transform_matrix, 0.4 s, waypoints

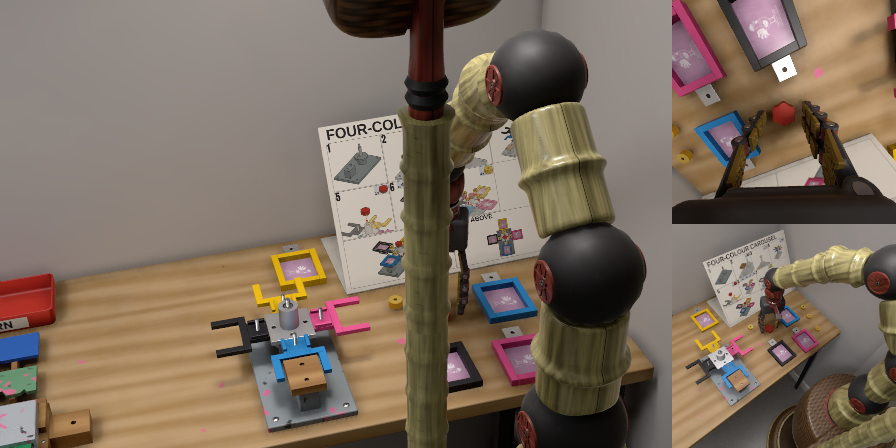R 504 69 39, 0 0 -100, 26 97 0, 58. Camera -799 341 1059, 84 -7 -54, -11 -99 -5
matrix: -0.965 0.262 -0.004 0.504 0.262 0.965 -0.002 0.069 0.003 -0.003 -1.000 0.039; gripper: 0.058

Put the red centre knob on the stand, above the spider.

matrix: -0.965 0.262 0.001 0.504 0.262 0.965 -0.004 0.069 -0.002 -0.003 -1.000 0.027; gripper: 0.030
